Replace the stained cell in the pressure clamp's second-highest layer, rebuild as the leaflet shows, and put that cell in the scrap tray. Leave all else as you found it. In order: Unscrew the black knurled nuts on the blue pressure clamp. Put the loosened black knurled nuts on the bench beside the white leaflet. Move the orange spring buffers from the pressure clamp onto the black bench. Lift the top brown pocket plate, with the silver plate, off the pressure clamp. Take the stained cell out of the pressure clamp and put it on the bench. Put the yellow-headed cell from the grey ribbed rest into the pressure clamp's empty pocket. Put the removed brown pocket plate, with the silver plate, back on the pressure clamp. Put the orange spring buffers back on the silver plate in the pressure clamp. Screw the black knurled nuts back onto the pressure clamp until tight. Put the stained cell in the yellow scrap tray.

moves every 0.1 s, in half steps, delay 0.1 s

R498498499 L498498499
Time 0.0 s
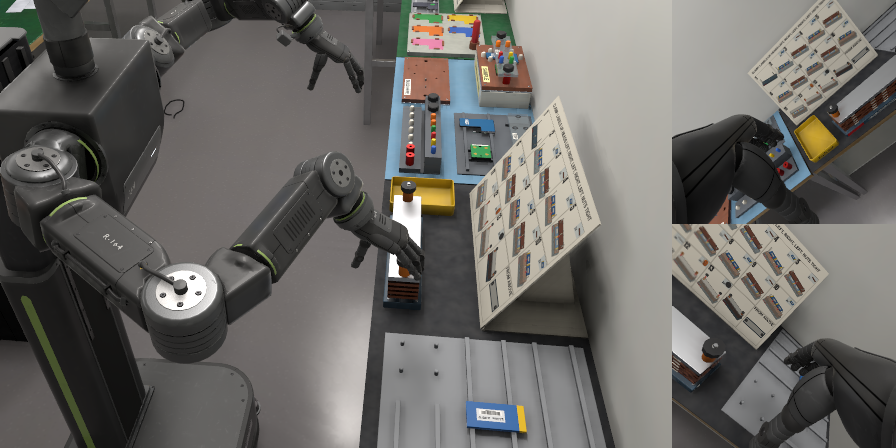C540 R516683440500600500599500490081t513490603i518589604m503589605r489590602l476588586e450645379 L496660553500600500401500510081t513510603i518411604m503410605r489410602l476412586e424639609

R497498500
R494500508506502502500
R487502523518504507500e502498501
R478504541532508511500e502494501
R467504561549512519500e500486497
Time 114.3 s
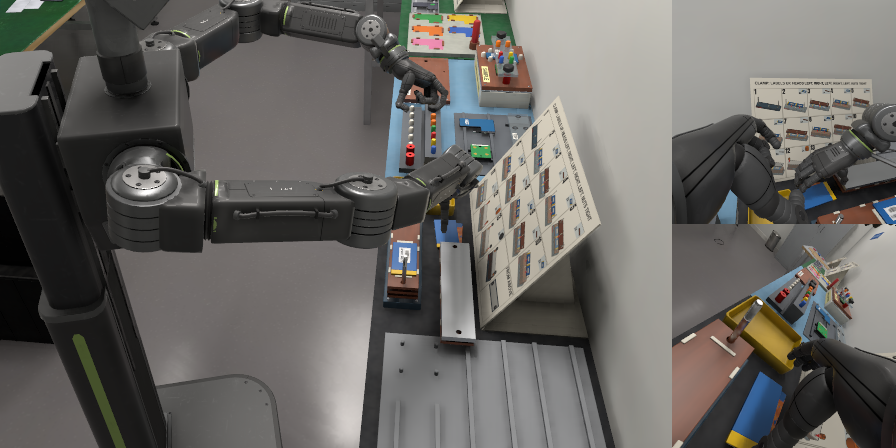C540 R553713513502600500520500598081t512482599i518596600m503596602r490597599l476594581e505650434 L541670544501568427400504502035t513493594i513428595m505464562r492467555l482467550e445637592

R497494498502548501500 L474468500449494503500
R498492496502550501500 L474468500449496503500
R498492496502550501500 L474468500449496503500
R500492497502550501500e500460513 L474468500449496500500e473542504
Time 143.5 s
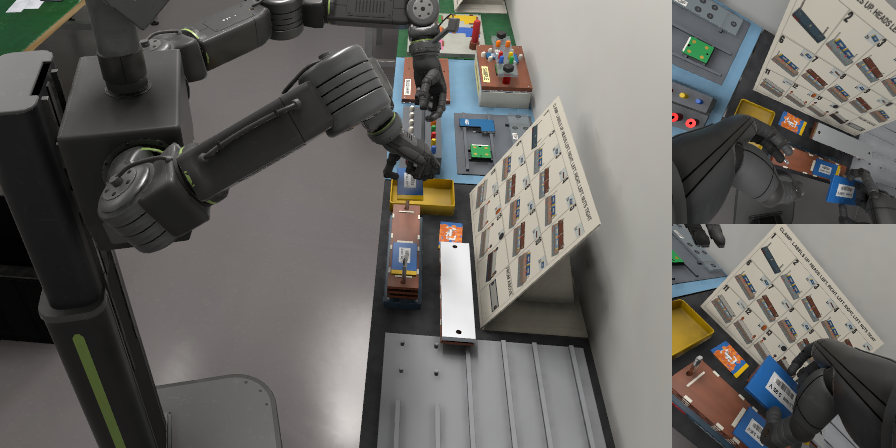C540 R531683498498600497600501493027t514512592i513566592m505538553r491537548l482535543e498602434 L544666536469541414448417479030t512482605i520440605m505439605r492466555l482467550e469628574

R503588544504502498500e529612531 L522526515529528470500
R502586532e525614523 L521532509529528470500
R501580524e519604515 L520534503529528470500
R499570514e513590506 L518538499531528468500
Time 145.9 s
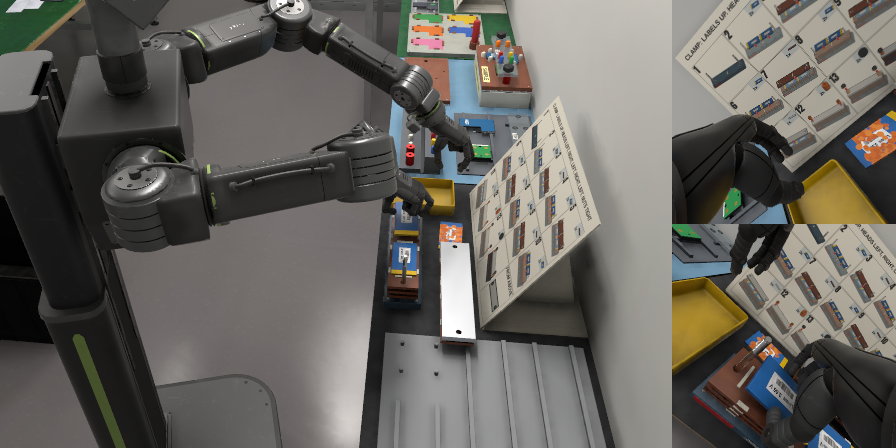C540 R533711508500600500600500491027t513512592i513566592m505538553r491536547l482535543e505635440 L559702539500600500401500512030t512482605i520440605m505439605r492466555l482467550e471633572

hold
hold
R500498497 L498498496
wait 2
R498500496500502503500
R498502496501502506500
R498506496501502511500
R498508499503504515500
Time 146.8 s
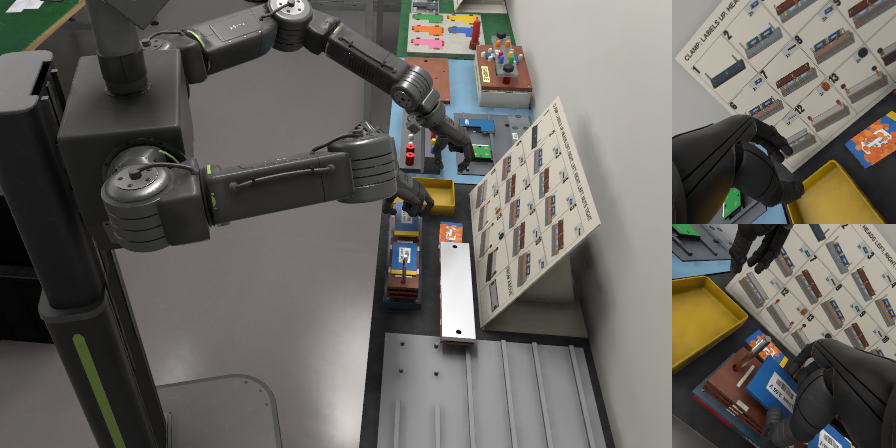C540 R533711507498600500599502490027t513512592i513566592m505538553r491536547l482535543e505635440 L559702539500600500401500512030t512482605i520440605m505439605r492466555l482467550e471633572

R498508499503504515500
R497508498503504512500
R498508496501502508500
R498510496
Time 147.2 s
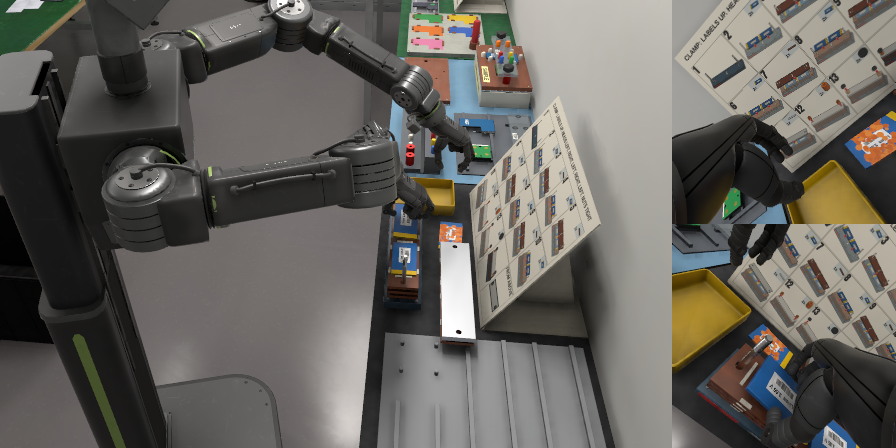C540 R532713508490600501599510488027t513512592i513566592m505538553r491536547l482535543e505637440 L559702539500600500401500512030t512482605i520440605m505439605r492466555l482467550e471633572

R498510499
R498510499
R498508499
hold
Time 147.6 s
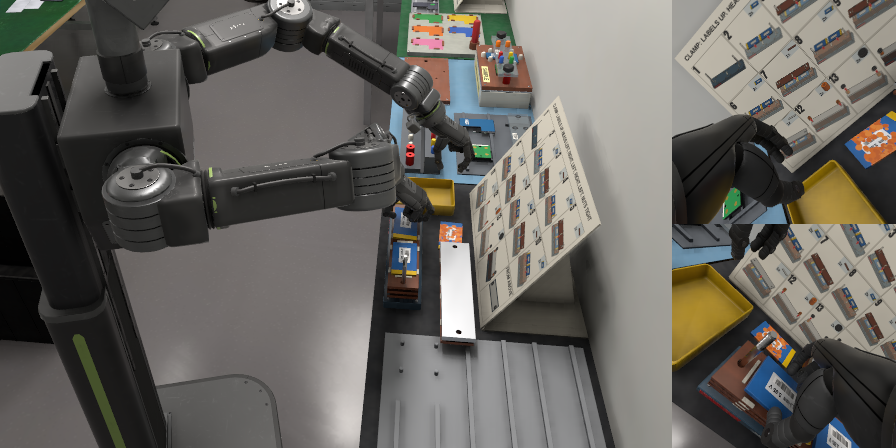C540 R532715508489599501599511488027t513512592i513566592m505538553r491536547l482535543e505638440 L559702539500600500401500512030t512482605i520440605m505439605r492466555l482467550e471633572

R500504497
hold
R502500497
R505500497500500497500
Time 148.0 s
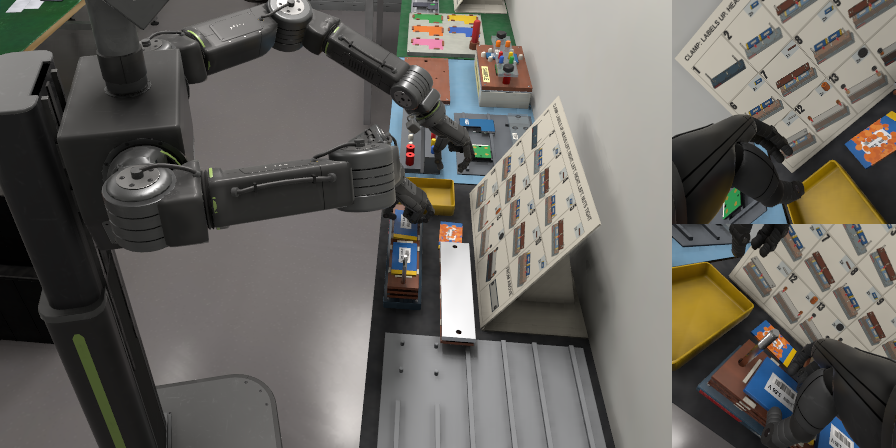C540 R532715508489599501599511488027t513512592i513566592m505538553r491536547l482535543e505639440 L559702539500600500401500512030t512482605i520440605m505439605r492466555l482467550e471633572

R502502497499500492500
R500502497498500486500
R496504499500500484500e498514499
R496504499498500486500
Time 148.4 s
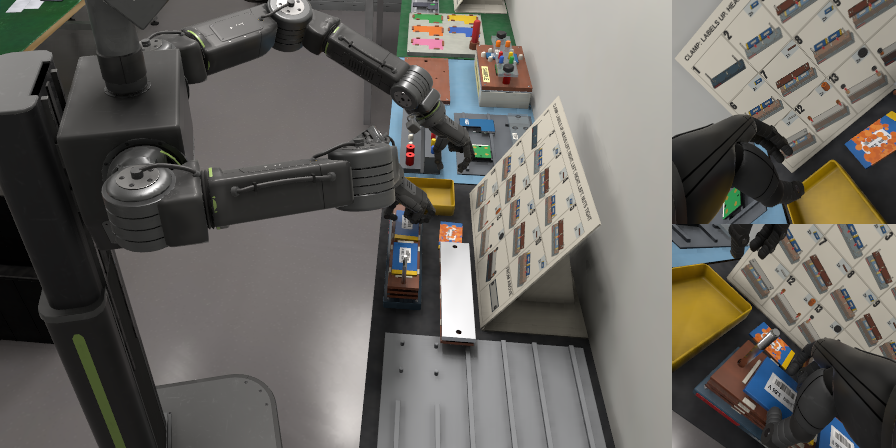C540 R533716507493600501599507488027t513512592i513566591m505538553r491536547l482535543e505639440 L559702539500600500401500512030t512482605i520440605m505439605r492466555l482467550e471633572

hold
hold
R497500498
hold
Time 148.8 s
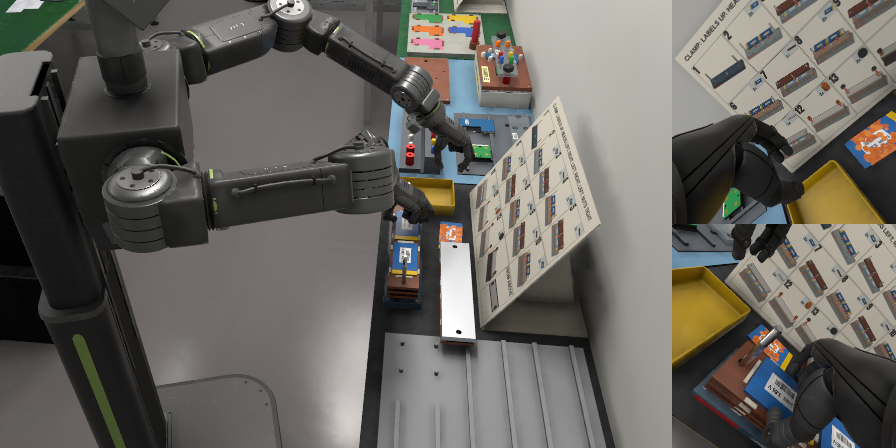C540 R533716507499600500599501488027t513512592i513566591m505538553r491536547l482535543e505641441 L559702539500600500401500512030t512482605i520440605m505439605r492466555l482467550e471633572

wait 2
Rt500507498i501493498
Rt500500499i500499500
Rt499499500i500501500
R497498498t500498500i500502500
R497488498t499497501i500503500
R498474499t500496502i500504501e501482498
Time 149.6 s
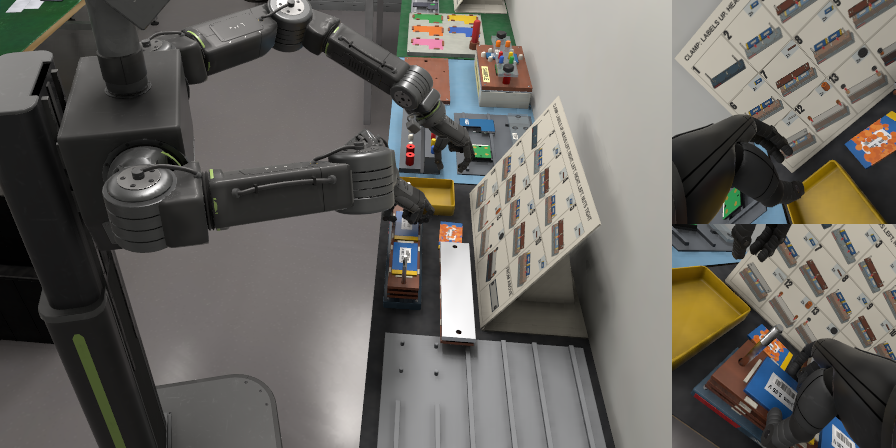C540 R533716507498600500599502488029t513511592i513567591m505538553r491536547l482535543e505641441 L559702539500600500401500512030t512482605i520440605m505439605r492466555l482467550e471633572

R498462499t500494504i500505505m500499503r500498502l500500502e502464501
R500456497m500499506r500499502l500499503e500458500
R497466498m500499506r500498506l501499505
Rm500500505r500500504l501499504 L497498498
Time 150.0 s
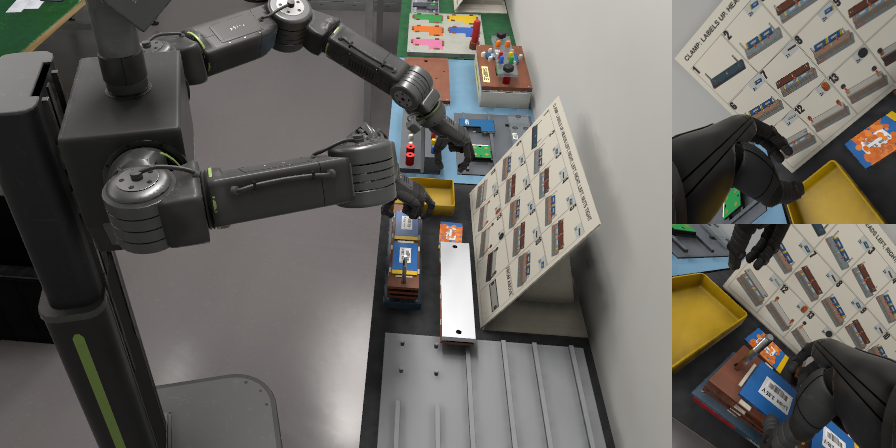C540 R533712507498600500599502488037t513506595i513573595m505537556r491535548l481534544e505636440 L559702539500600500401500512030t512482605i520440605m505439605r492466555l482467550e471633572

Rm500500504r500500502l500500503
R500496497r500500502
Rl500500501
hold
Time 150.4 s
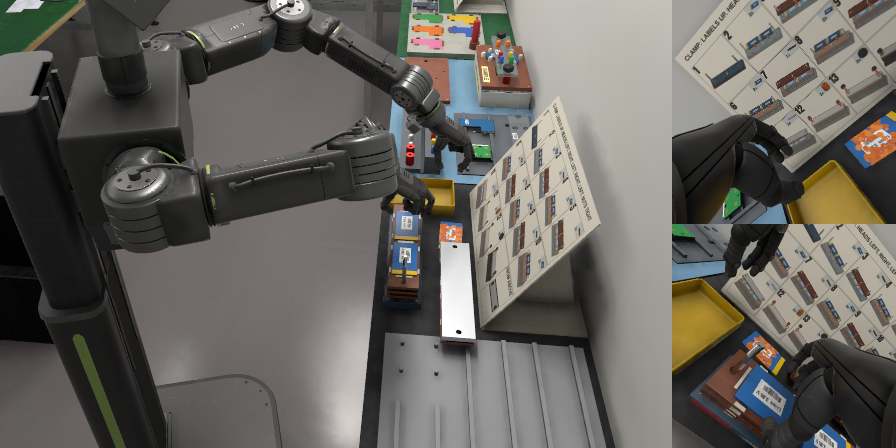C540 R533709507498600500599502488038t513505596i513573596m505536562r491534553l481534548e505634440 L559702539500600500401500512030t512482605i520440605m505439605r492466555l482467550e471633572

Rr500500502 Lt500503500i500497500m500497500
Rl501500501 Lt500508500i500491500m500492500
Lt500514500i500486500m500487500
Lt500517500i500483500m500484500
Rr500499500 Lt500518500i500483500m500482500
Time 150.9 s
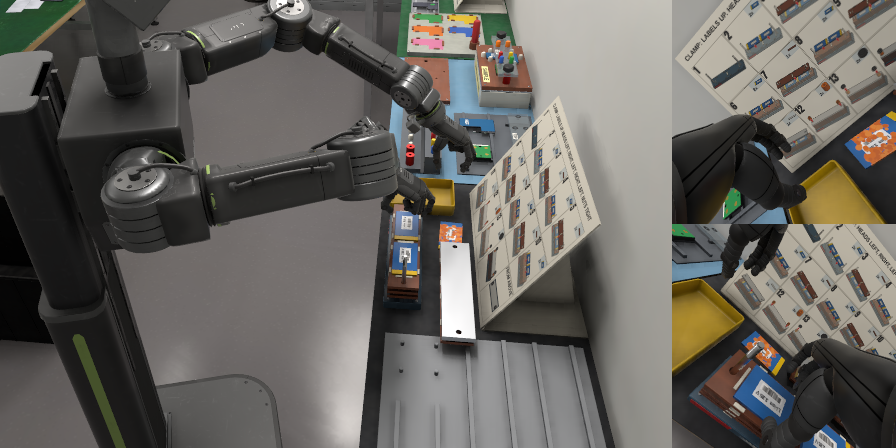C540 R533709507498600500599502488038t513505596i513573596m505536562r491534555l482533550e505634440 L559702539500600500401500512044t512489605i520432605m505432605r492466555l482467550e471633572

Lt501516499i500487500m500484500
Rl500499500 Li500492499
Li500496499
Lt500502499
